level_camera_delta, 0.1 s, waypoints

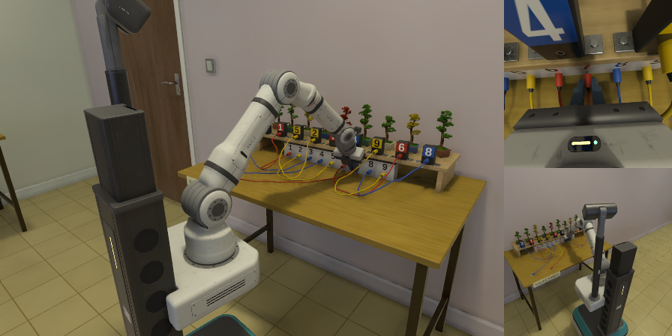R 403 533 1333, 37 82 43, 76 0 -65, 13. Base. Camera 568, -1 36 93, 100 4 0

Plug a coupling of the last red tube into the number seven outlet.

R510501512501500499487 B501500500
